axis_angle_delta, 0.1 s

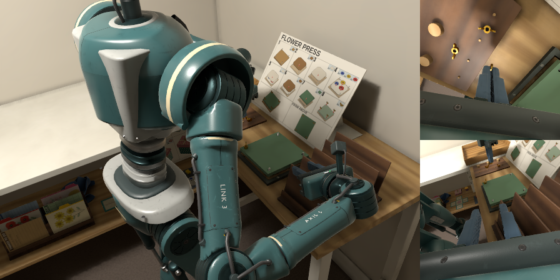R 267 -278 184, 31 87 -38, 94 -33 1, 32. L 437 142 78, 0 -1 -100, 15 -99 1, 2. Base. Camera -291 -699 793, 45 66 -60, 79 -61 -9

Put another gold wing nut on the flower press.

right position: 0.0 0.0 0.0
left position: 0.2 -6.3 1.1; rotation: 0.02 0.01 1.00 15.6; gripper: 0.0
base: 0.0 0.0 0.0
